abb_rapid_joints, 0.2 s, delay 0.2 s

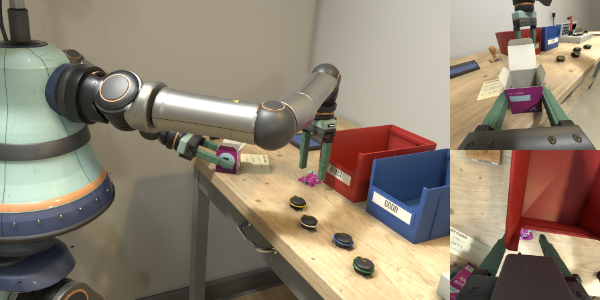R joints 135 92 -127 85 88 -98 35, 341 -578 39, 1 0 -100, -66 -75 -1, 62. L joints 89 -23 -119 75 148 18 134, 331 -372 27, 13 -96 -27, -99 -13 -1, 55. Torso joints 306. Camera -696 -694 480, 88 29 -37, 34 -94 6
T_ROB_R: MoveAbsJ [135.2,92.4,-126.7,85.5,87.8,-97.9,35.0], vmax, fine, tool0;
T_ROB_R: g_MoveTo 62.2;
T_ROB_L: MoveAbsJ [89.0,-23.2,-118.9,75.3,147.6,18.4,134.2], vmax, fine, tool0;
T_ROB_L: g_MoveTo 55.0;
Set_torso [306.0];

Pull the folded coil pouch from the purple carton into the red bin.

T_ROB_R: MoveAbsJ [134.3,91.9,-127.3,85.0,88.2,-96.4,35.0], vmax, fine, tool0;
T_ROB_R: g_MoveTo 59.2;
T_ROB_L: g_MoveTo 52.4;
